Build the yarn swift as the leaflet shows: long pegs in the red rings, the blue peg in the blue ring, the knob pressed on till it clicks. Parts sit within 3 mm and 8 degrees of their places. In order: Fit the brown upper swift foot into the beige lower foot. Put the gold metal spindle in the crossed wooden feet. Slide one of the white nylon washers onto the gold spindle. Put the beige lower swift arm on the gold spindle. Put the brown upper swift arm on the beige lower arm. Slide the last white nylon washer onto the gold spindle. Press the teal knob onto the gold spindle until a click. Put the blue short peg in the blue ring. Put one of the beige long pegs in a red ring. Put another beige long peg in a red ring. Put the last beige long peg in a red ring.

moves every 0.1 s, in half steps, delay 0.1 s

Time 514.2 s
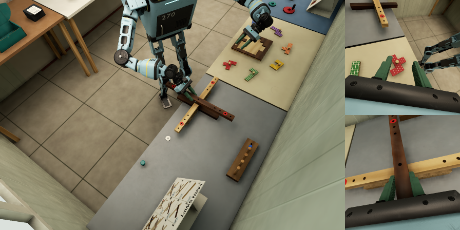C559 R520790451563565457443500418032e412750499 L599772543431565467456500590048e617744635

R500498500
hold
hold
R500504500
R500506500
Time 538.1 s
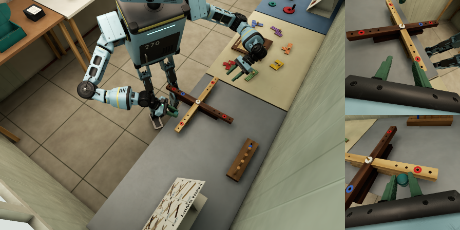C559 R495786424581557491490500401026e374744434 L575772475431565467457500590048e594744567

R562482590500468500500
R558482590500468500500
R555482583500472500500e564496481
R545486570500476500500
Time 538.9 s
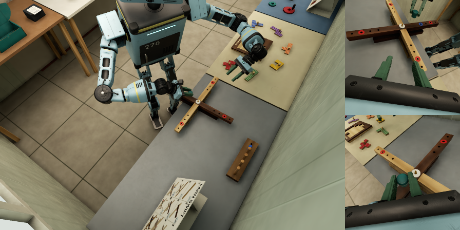C559 R515779455579558521526499404026e396744428 L576772475431565467457500590048e594744567

hold
R500500498500498500500
R502502498
R511504493
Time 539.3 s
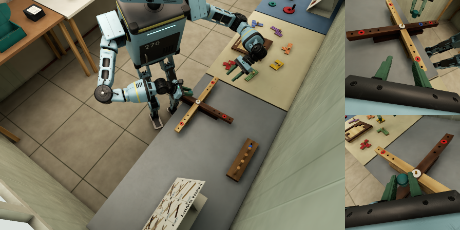C559 R515779455579557522527499404026e396744428 L575772475431565467457500590048e594744567

R525508487
R536512480
R542514476
R540514476
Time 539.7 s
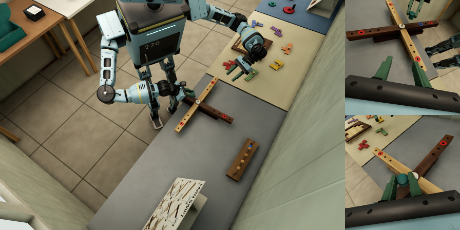C559 R521781451579557522527499404026e403744427 L575772475431565467457500590048e594744567

R534516480
R521518488500502500500
R509516493
R502510498
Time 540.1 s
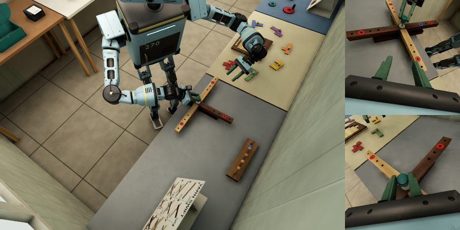C559 R527785448579558522527500404026e408746428 L575772475431565467457500590048e594744567

R500504500
hold
hold
R500500500
R500504500e502494498
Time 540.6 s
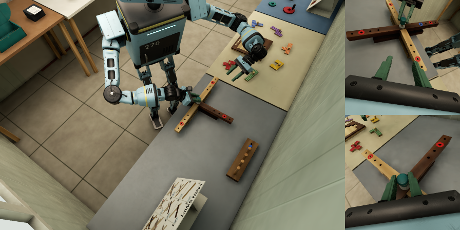C559 R528786448579557521527500404026e408746428 L575772475431565467457500590048e594744567

R500508500
R502510500
R500512502
R500514500
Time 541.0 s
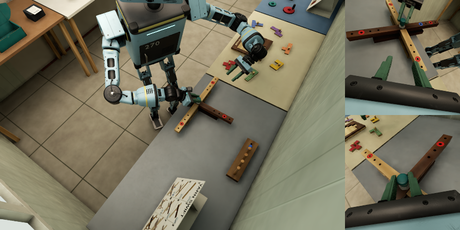C559 R528787448579557522527499404026e408745428 L575772475431565467457500590048e594744567

R500518500
R500510500
R498510500
R500516500
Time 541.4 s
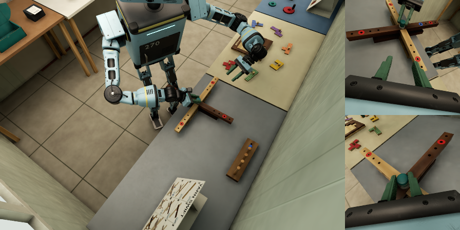C559 R528789448579557522527499404026e408746428 L575772475431565467457500590048e594744567

R500520500
R500524500
R500526500
R498530500
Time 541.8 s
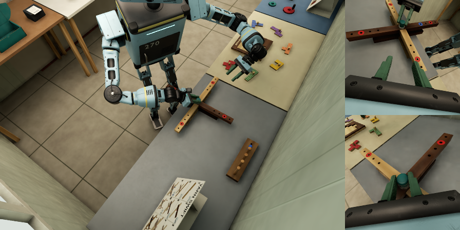C559 R528789448580555521527499404026e408747429 L575772475431565467457500590048e594744567

R498534500
R498534500
hold
hold
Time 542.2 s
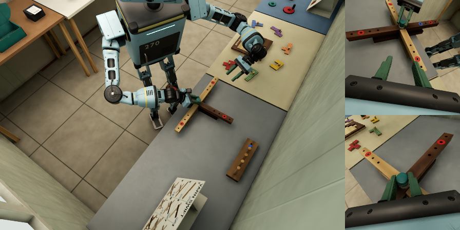C559 R528790448581555522527499404026e408748429 L575772476431565467457500590048e594744567

R498520500
R498512500
R498504500
R498498500
R498496500
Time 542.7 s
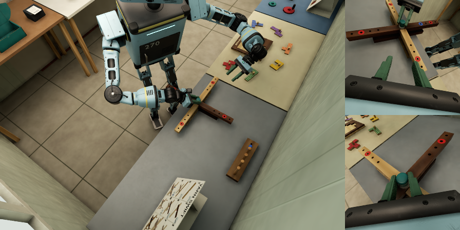C559 R528790448580557521527499404026e408748429 L575772475431565467457500590048e594744567

hold
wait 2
R500500500
hold
hold
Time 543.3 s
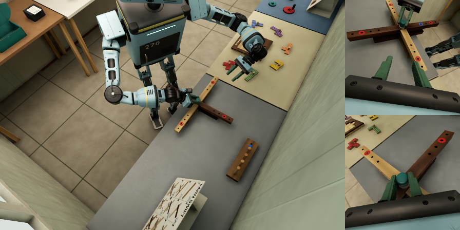C559 R528790448579558521527499404026e408747429 L575771475431565467457500590048e594744567

hold
R500500500
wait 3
R500500500500500500518
hold
hold
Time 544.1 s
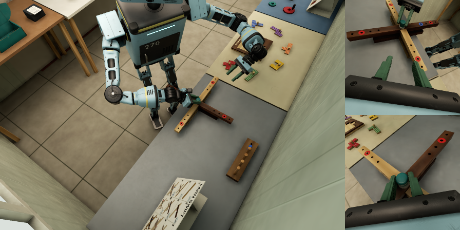C559 R528790448579558521527499404043e408747429 L575772475431565467457500590048e594744567

hold
hold
hold
R496482498 L517504494500492500482
